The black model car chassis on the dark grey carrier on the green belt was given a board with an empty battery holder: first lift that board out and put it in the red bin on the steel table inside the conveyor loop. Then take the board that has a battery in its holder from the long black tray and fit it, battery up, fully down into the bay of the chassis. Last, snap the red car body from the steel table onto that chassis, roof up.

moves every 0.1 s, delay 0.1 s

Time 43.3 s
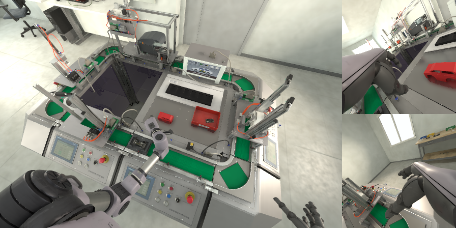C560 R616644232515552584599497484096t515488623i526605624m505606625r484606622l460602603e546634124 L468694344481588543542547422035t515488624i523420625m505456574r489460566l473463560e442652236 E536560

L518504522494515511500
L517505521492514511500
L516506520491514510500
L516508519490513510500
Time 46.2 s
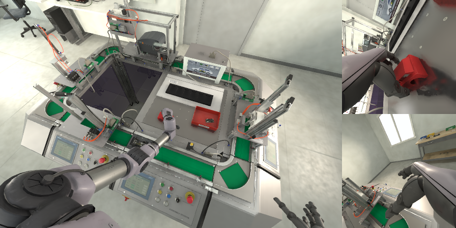C560 R616644232515552584599497484096t515488623i526605624m505606625r484606622l460602603e546634124 L487717368460589523474513404046t515496624i524412625m505456574r489460566l473463560e460642272 E536560

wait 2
Lt500496500i500504500
Lt500492500i499508500
Lt500489500i499511500
Lt500489500i499507500
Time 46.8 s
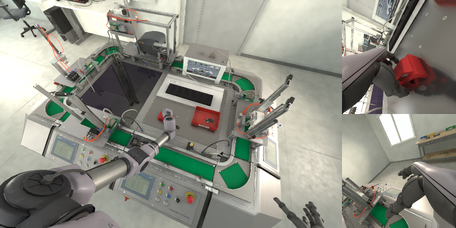C560 R616644232515552584599497484096t515488623i526605624m505606625r484606622l460602603e546634124 L487717368460589523474513404039t515491624i524417625m505456574r489460566l473463560e460642272 E536560

Li499508500m500500499l500500499
Lt501480497i498521496m500500497r500500497l500500498
Lt503469493i497533491l500500497
Lt503468493i497533491m500500497r500500497
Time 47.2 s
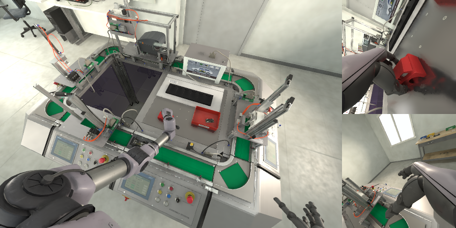C560 R616644232515552584599497484096t515488623i526605624m505606625r484606622l460602603e546634124 L487717368460589523474513404034t514487624i523420626m505456572r489460564l473463558e460642272 E536560

L500495500t505465491i497535489m500500497r500500497l500500498
L500485500m500500497l500500498
L498473498t507465491m500500497r500500497l500500498
L495463494m500500497r500499497l500500498
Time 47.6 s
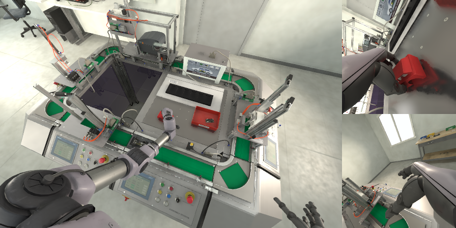C560 R616644232515552584599497484096t515488623i526605624m505606625r484606622l460602603e546634124 L487713368461589523474513404032t512486624i523421625m505456569r489460561l473463555e459644269 E536560

L487463484
L478470473m500500497r500499497l500499498
L471479465
L469486462
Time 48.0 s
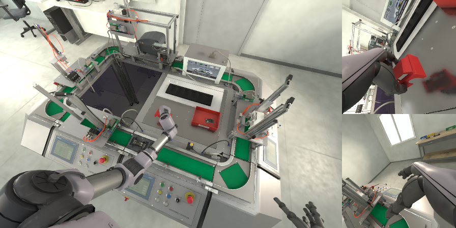C560 R616644232515552584599497484096t515488623i526605624m505606625r484606622l460602603e547634124 L482700361461589523474513404033t513486624i523421625m505456566r488458558l473462554e453648259 E536560

L467491461t507466491m500499498r500499499l500499498
L467496461
L466498461
L466500460
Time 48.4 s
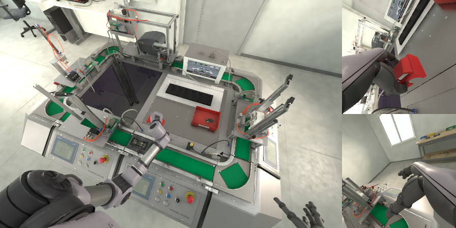C560 R616644232515552584599497484096t515488623i526605624m505606625r484606622l460602603e547634124 L467696343461589523474513404033t514486624i523421625m505455563r488457556l472461551e437652237 E536560

L467502460
L467504461
L468505462
L470507464
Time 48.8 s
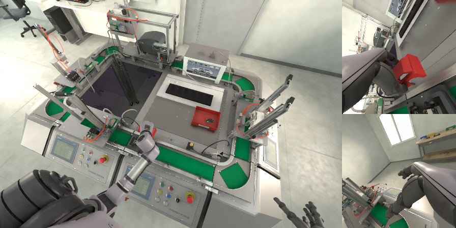C560 R616644232515552584599497484096t515488623i526605624m505606625r484606622l460602603e547634124 L455696329461589523474513404033t514486624i523421625m505455563r488457556l472461551e427651225 E536560

L475507470
L479506476
L485504483
L491503489
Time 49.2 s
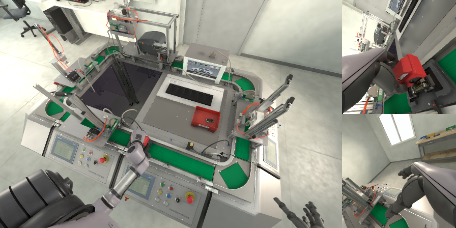C560 R616644232515552584599497484096t515488623i526605624m505606625r484606622l460602603e547634124 L443699315460589523474513404033t514486624i523421625m505455563r488457556l472461551e415645211 E536560

L496501495
hold
L500500500
hold
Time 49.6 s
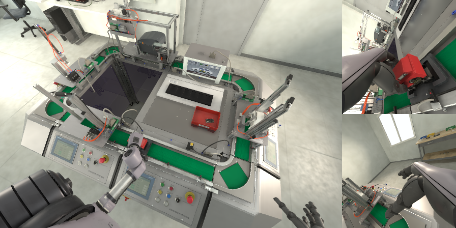C560 R616644232515552584599497484096t515488623i526605624m505606625r484606622l460602603e546634124 L441699313460589523474513404033t514486624i523421625m505455563r488457556l472461551e414645210 E536560

Lt507465491l500499500
hold
hold
L499508499500499500500
L498517499500498500500
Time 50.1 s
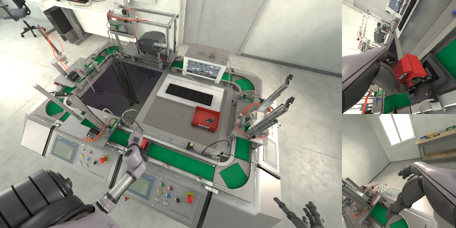C560 R616644232515552584599497484096t515488623i526605624m505606625r484606622l460602603e546634124 L441700313460589523475513404033t515487624i523421625m505455563r488457556l472460551e414645210 E536560

L499520499
L500517500
L500514500
L500511500
